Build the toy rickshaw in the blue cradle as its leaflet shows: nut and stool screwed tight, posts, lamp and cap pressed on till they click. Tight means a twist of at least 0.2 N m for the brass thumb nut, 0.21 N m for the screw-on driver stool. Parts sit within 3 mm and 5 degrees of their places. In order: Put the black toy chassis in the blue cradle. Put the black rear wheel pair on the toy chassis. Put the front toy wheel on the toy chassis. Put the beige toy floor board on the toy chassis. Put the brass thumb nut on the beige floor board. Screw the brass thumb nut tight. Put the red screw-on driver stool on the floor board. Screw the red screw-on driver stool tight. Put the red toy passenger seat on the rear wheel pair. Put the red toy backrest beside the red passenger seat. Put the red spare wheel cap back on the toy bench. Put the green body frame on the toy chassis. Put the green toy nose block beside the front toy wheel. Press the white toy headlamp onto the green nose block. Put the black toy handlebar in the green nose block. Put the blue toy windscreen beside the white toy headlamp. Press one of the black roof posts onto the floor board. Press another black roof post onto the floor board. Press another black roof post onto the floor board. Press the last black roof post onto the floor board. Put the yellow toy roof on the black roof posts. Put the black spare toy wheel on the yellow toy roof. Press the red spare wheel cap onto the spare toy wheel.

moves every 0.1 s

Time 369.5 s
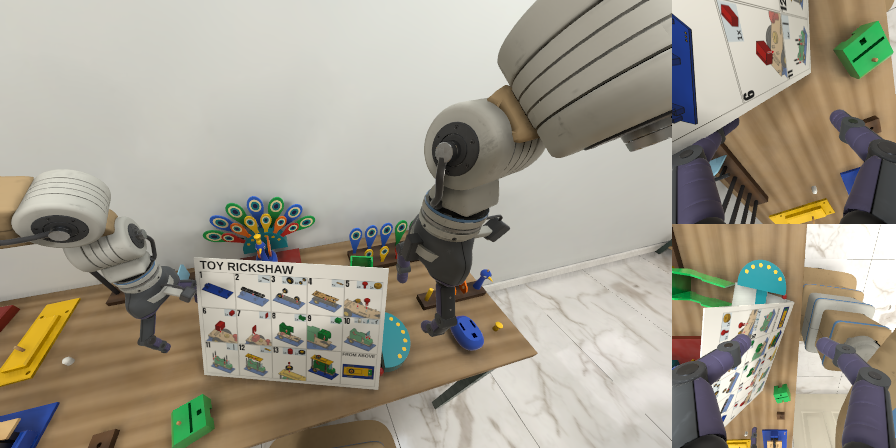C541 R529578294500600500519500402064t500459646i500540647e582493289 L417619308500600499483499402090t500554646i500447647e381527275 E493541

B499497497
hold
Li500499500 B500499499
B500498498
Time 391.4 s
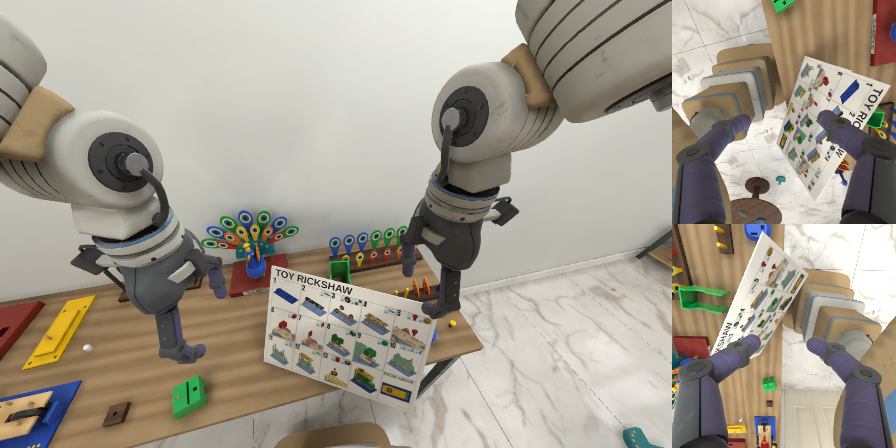C542 R529572296500600500519500402045t500469646i500530647e582499294 L455578288500600500498500600065t500541646i500459646e402503278 E493541

B487523580
B487523580
B487523579
B489521571
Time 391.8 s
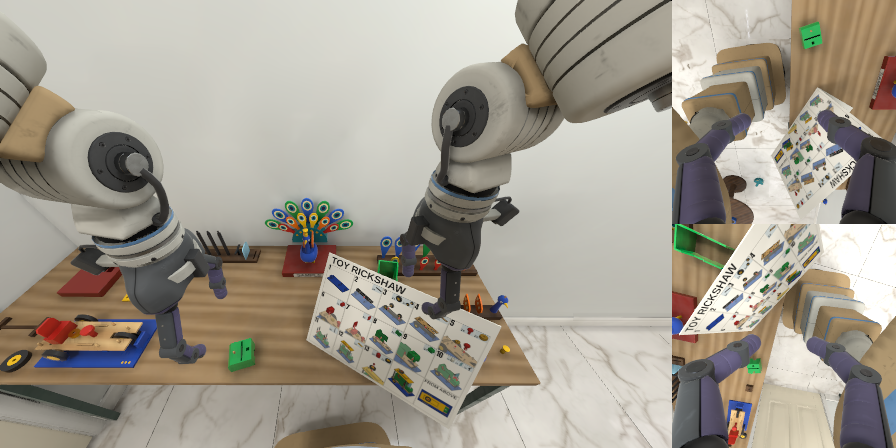C542 R529572296500600500519500402045t500469646i500530647e583499295 L455578288500600500498500600065t500541646i500459646e403503279 E493541

B490519564
B491516557
B493513545
B495509532
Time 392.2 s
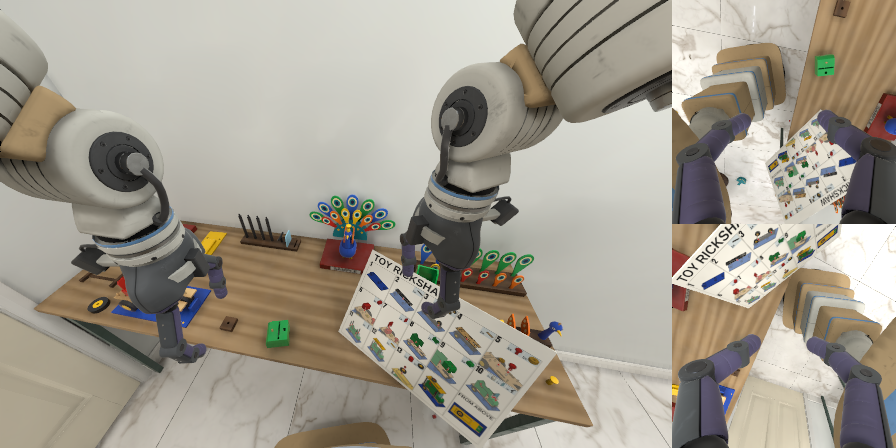C541 R529572296500600500519500402045t500469646i500530647e583499295 L455578288500600500498500600065t500541646i500459646e403503279 E493541

B497505517
hold
hold
hold
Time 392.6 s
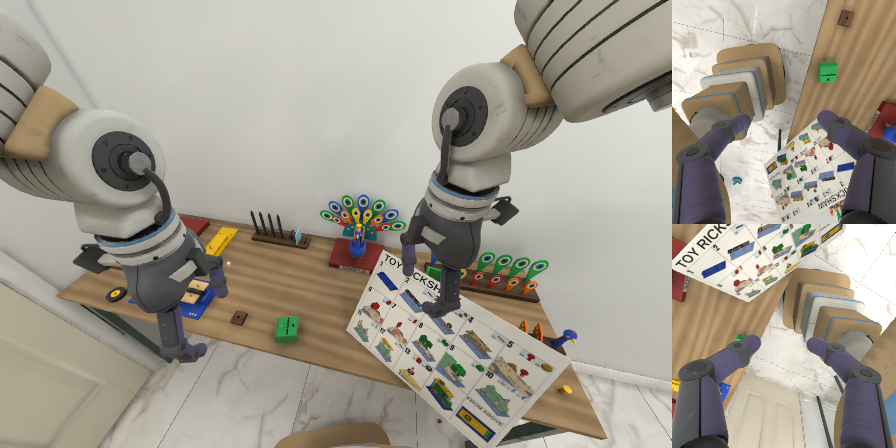C541 R529572296500600500519500402045t500469646i500530647e583499295 L455578288500600500498500600065t500541646i500459646e403503279 E493541

hold
hold
R505504502499503501500e508502499
R513510507497508502500e519504498
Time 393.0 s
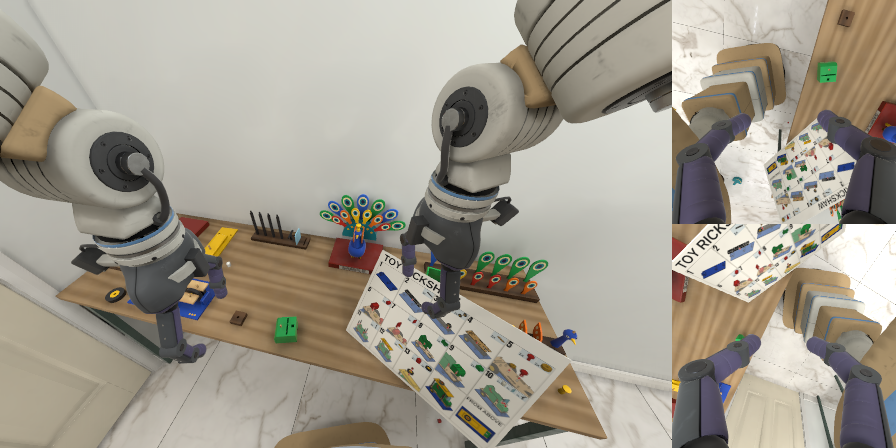C541 R530573296500600500518500402045t500469646i500530647e584499295 L455578288500600500498500600065t500541646i500459646e403503279 E493541

R524519513495514504500e532508495
R533525518493519506500e540512492
R539531522491522506500e543516491
R540532523490523506500e538523494
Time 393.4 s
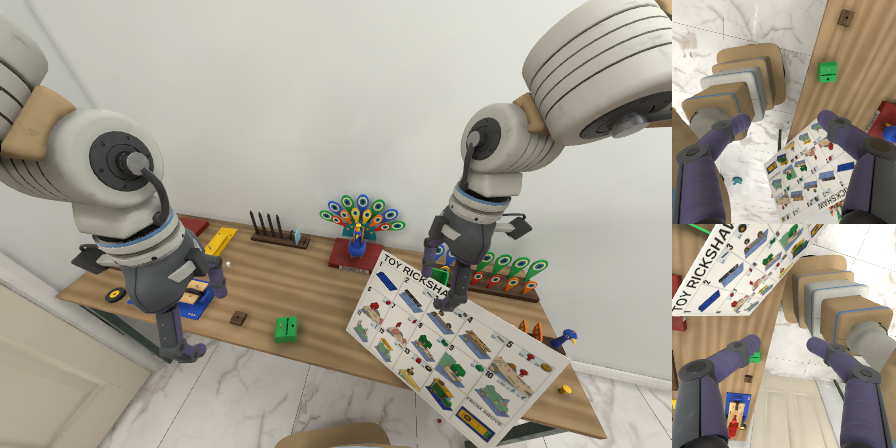C542 R542583303492599491494490401045t500469646i500530647e598504292 L455577288500600500498500600065t500541646i500459646e402503279 E493541

R540533524489524505500
R540533524489523504500
R540533524488523502500
R540534523487523502500
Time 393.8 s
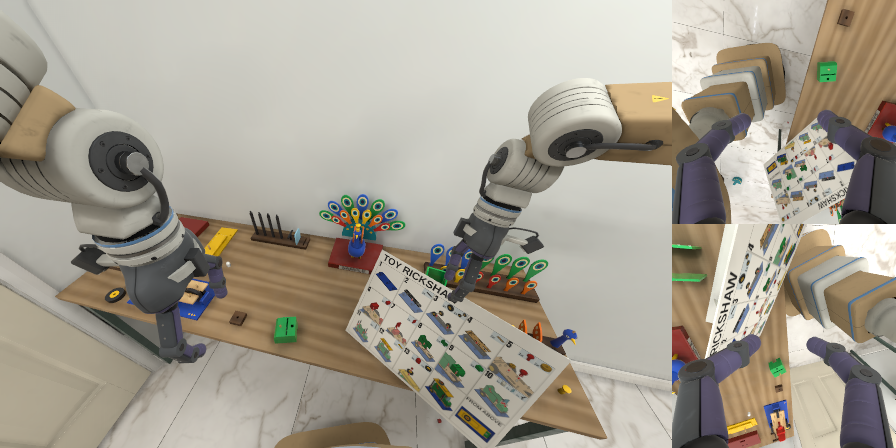C542 R558597313480596478463472411045t500469646i500530647e610517291 L455577288500600500498500600065t500541646i500459646e402503279 E493541

R538532522488522501500
R535529521489520500500
R527522516491515499500
R517514510494509499500
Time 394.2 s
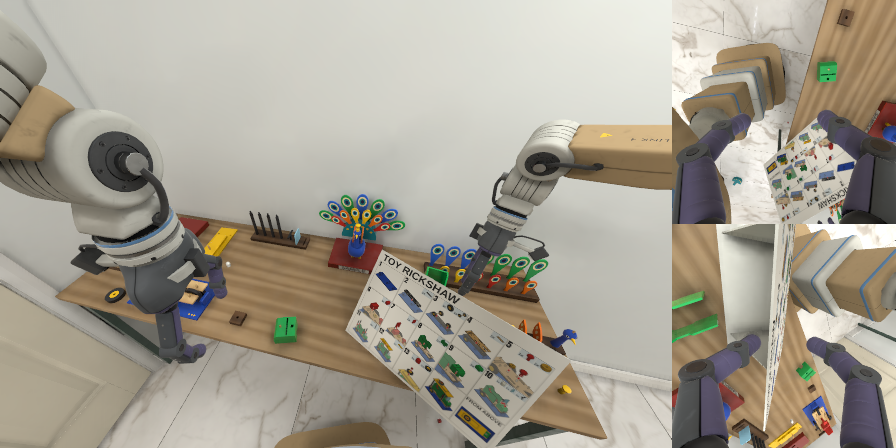C542 R572610321471591469441458431045t500469646i500530647e610525294 L455577288500600500498500600065t500541646i500459646e402503278 E493541

R507505504498505499500
hold
hold
hold
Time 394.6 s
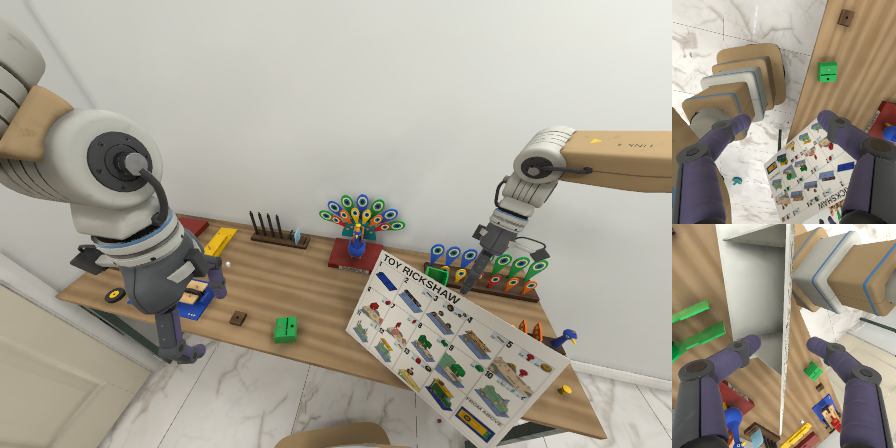C542 R575611322470590468438456435045t500469646i500530647e610527294 L455577288500600500498500600065t500541646i500459646e402503278 E493541

R499499499500500500500
hold
R498500498t500501500i500499500
R497502497
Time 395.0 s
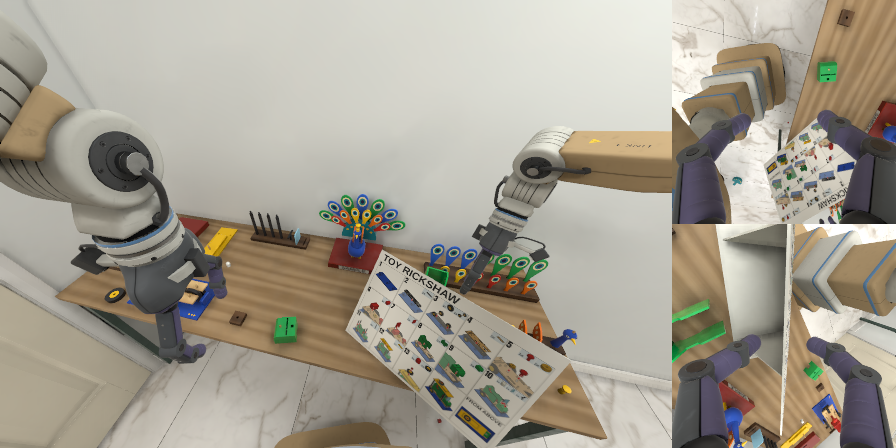C542 R575612323470590468438456435045t500469646i500530647e610527295 L455577288500600500498500600065t500541646i500459646e402503278 E493541

R496506496t500504499i500494499
R494511494t500514496i500479494
R493515493t500505500i500496500
R493516492500499500500t500504500i500493499
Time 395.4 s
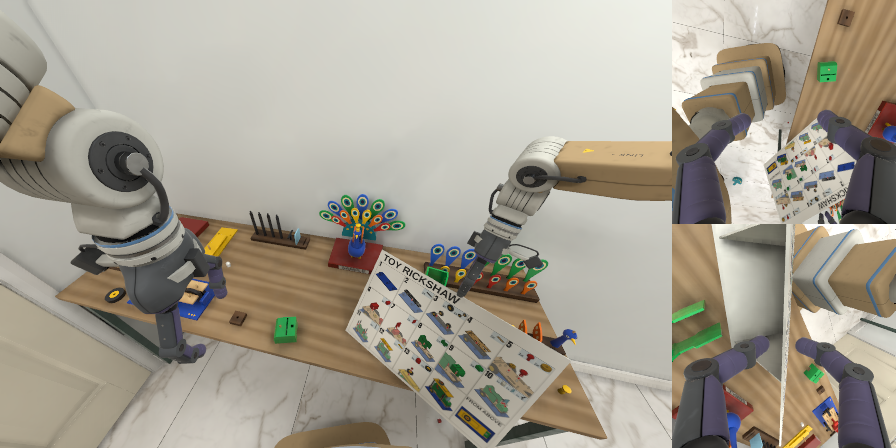C542 R573617321470590468438456435022t500479644i500517644e610530295 L455577288500600500498500600065t500541646i500459646e402503278 E493541

R492516492t500511497i500485495
R493516493t500502500i500496500
R494513494t500508498i500489497e496506503
R496509495t500494503i500511504
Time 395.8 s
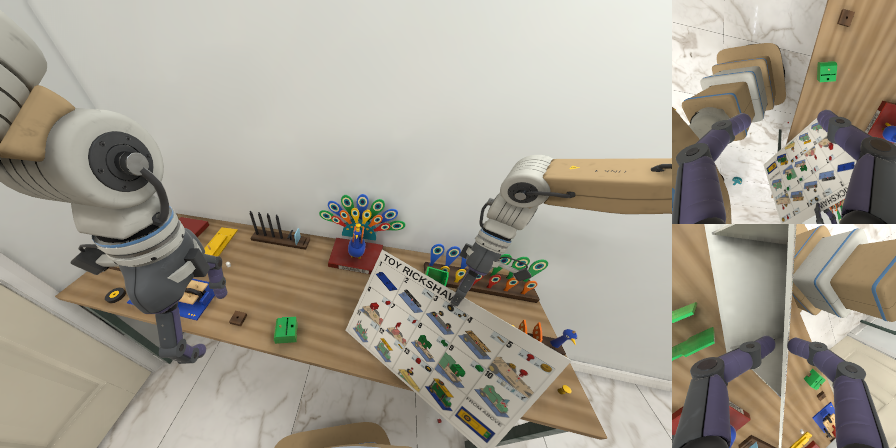C542 R570624319470590467439456434012t500483644i500511643e610533296 L455577288500600500498500600065t500541646i500459646e402503278 E493541

R497504496500500501500
Ri500512504
R499499498i500505502
hold
